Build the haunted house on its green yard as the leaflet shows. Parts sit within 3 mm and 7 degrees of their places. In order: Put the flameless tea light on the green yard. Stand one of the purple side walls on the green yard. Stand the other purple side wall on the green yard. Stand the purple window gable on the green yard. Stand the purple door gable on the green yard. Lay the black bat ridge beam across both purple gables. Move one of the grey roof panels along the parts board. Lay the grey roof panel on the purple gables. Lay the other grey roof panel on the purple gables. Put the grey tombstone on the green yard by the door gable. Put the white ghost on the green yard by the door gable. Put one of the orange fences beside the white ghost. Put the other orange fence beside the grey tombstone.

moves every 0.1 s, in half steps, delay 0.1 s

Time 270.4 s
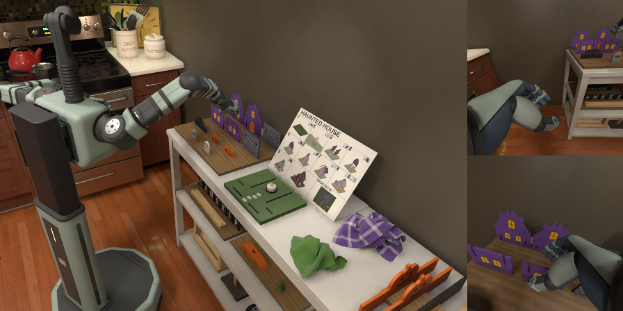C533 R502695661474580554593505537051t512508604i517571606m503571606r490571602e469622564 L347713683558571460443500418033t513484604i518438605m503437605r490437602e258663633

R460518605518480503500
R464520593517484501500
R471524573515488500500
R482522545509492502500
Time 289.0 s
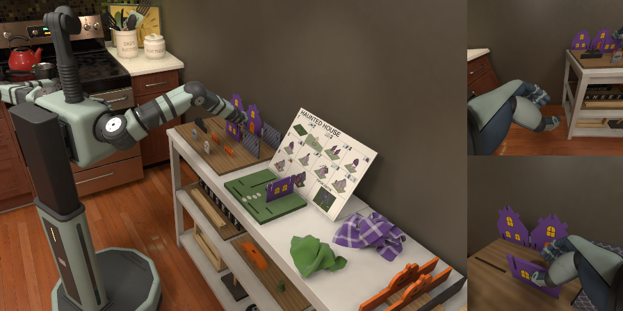C533 R513705653463571560586501552032t513517604i518562605m503561605r490562602e473631565 L347713683558571460443500418033t513484604i518438605m503437605r490437602e258663633

R493536506t500504500i500496500m500495500r500494500
R495532504t500504500i500496500m500496500
R496522501501500502500t500501500i500499500m500499500
R498510499t501507498i500496499m500498499
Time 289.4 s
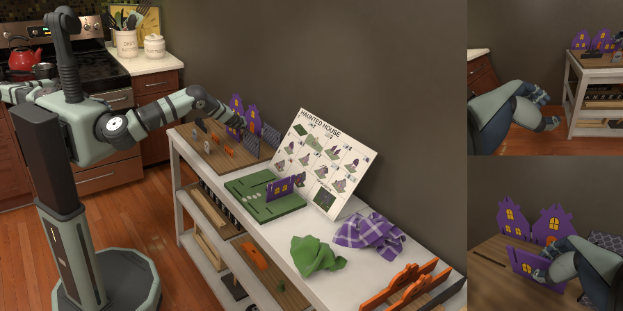C533 R512712655463571560586501552021t513522604i518557605m504555605r490555602e474636568 L347713683558571460443500418033t513484604i518438605m503437605r490437602e258663633

Rt500502500i500498500m500499500
R499498498t500504499m500498499
Rt500508498i500496499m500497499
Rt500504500i500497500m500496500
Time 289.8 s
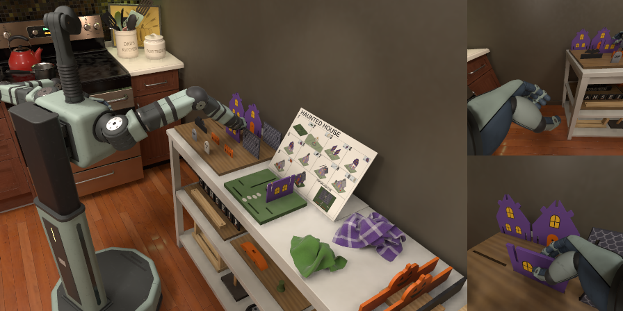C533 R512713655462570560586502552016t513526604i518555605m504554605r490555602e474637568 L347713683558571460443500418033t513484604i518438605m503437605r490437602e258663633

Rt500506501i500496500m500495499
Rt501505501i500497500m500495499
Rt501507500i500495500m500494498
Rt501507499i500495499m500494498
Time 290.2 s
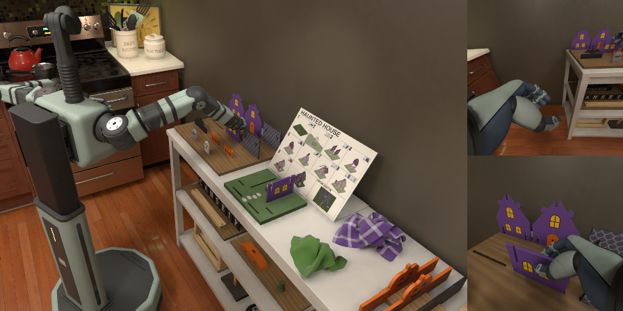C533 R512713655462570560586502552005t513532604i518550605m504549604r490555602e474637568 L347713683558571460443500418033t513484604i518438605m503437605r490437602e258663633

Rt501511497i500495499
Rt502514495i500493497m500495497
Rt501515494
Rt501515494
Rt501516494
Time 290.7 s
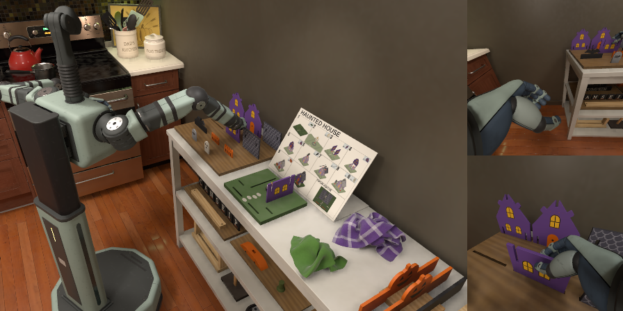C533 R512713655462570560586502552001t513534604i519548605m503548604r490555602e474637568 L347713683558571460443500418033t513484604i518438605m503437605r490437602e258663633

Rt500516493
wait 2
R499494498
R499488496
R498476494499502498500
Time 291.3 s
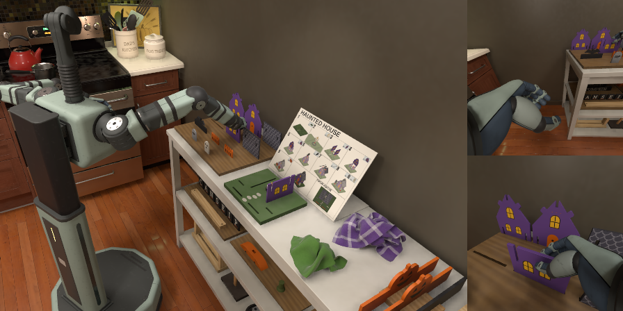C533 R512712655462570560586502552001t513535604i519549605m503549604r490555602e474637568 L347713683558571460443500418033t513484604i518438605m503437605r490437602e258663633

R496464487499506498500
R490450474499514496500
R483444455501522496500
R476444438500530492500
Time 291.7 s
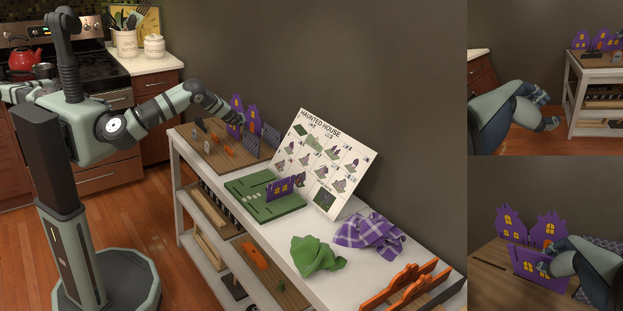C533 R511704651468571562589500545001t513535604i519549605m503549604r490555602e472629565 L347713683558571460443500418033t513484604i518438605m503437605r490437602e258663633

R474448424499538490500
R478454417499540490500
R486464415499542490500
R502480412499542490500
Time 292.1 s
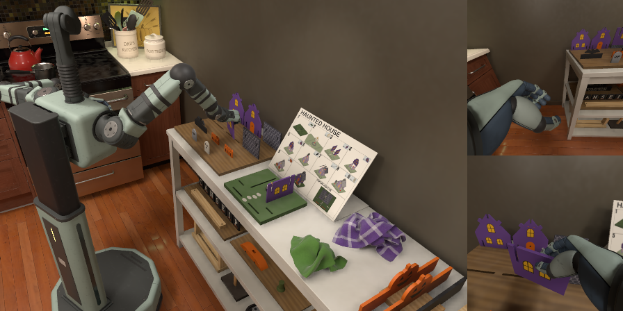C533 R507694636491573568598493520001t513535604i519549605m503549604r490555602e465611556 L347713683558571460443500418033t513484604i518438605m503437605r490437602e258663633

R514494411499542490500
R523504408499542490500
R527506407499544488500
R529506406499544488500
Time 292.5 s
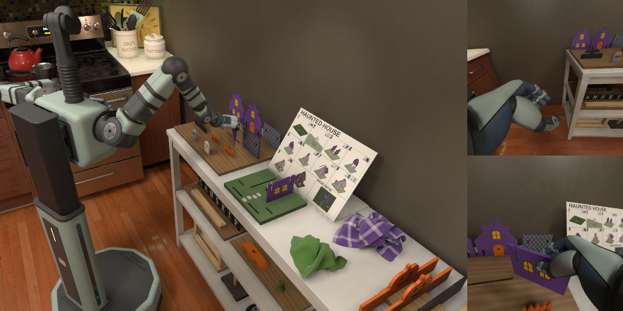C533 R511692617518573566598486489001t513535604i519549605m503549604r490555602e459604552 L347713683558571460443500418033t513484604i518438605m503437605r490437602e258663633

R529508406499544490500
R530510408499542490500
R532512410499542488500
R535514413499544488500
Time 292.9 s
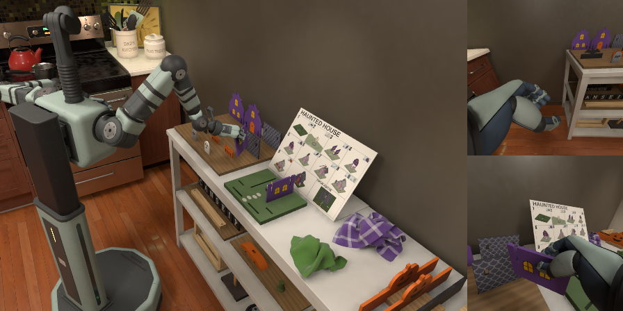C533 R518694597543571556589478460001t513535604i519549605m503549604r490555602e458605558 L347713683558571460443500418033t513484604i518438605m503437605r490437602e258663633

R538516416501544489500
R545520418501544489500
R551522423499544488500
R549526425499542488500
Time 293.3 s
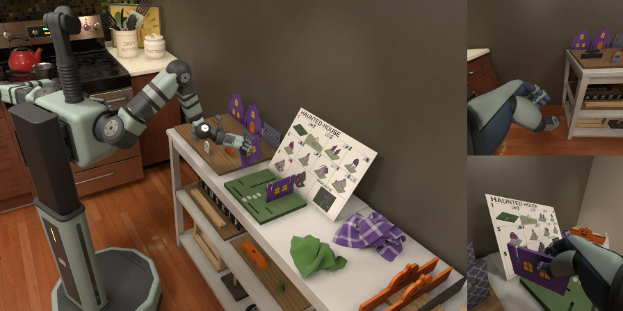C533 R527697579564567539570471435001t513535604i519549605m503549604r490555602e460612567 L347713683558571460443500418033t513484604i518438605m503437605r490437602e258663633

R544528435499536490500
R534528451500526494500
R522528467501518496500
R510522483
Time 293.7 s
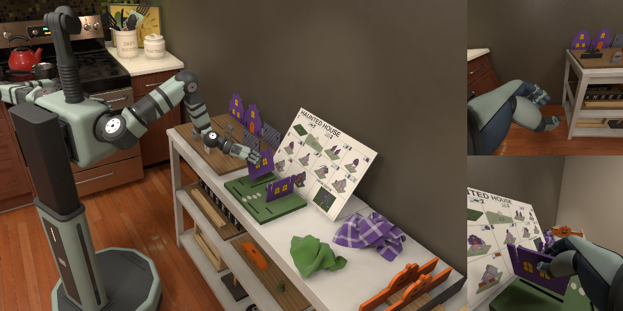C533 R537704567575562522550467420001t513535604i519549605m503549604r490555602e467625572 L347713683558571460443500418033t513484604i518438605m503437605r490437602e258663633

R502516493499504498500
hold
hold
hold
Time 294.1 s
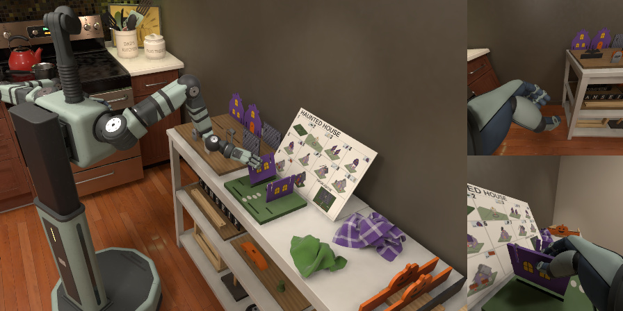C533 R537706566576561520549466419001t513535604i519549605m503549604r490555602e468628573 L347713683558571460443500418033t513484604i518438605m503437605r490437602e258663633

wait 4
R499502498
R499506496499500498500
R499510496497500497500
R499510498497500497500
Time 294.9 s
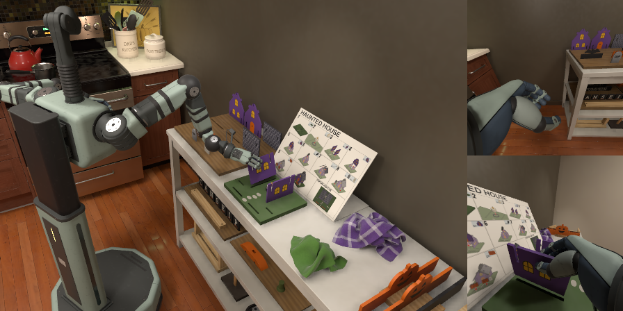C533 R537706566577561520549466420001t513535604i519549605m503549604r490555602e468629574 L347713683558571460443500418033t513484604i518438605m503437605r490437602e258663633

R499510498497500497500
R499510496499500496500
R499510496
R499508498
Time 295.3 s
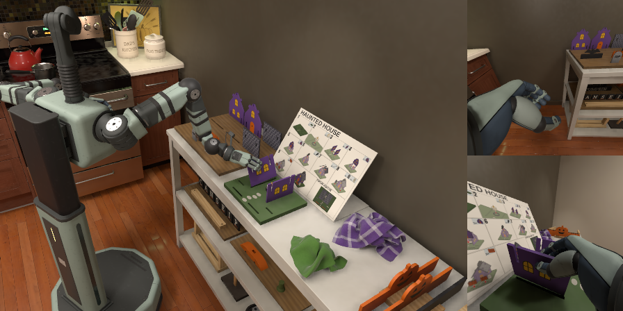C533 R537708566578560519548463420001t513535604i519549605m503549604r490555602e468632576 L347713683558571460443500418033t513484604i518438605m503437605r490437602e258663633

R498504501
R497502503
R495502504
hold
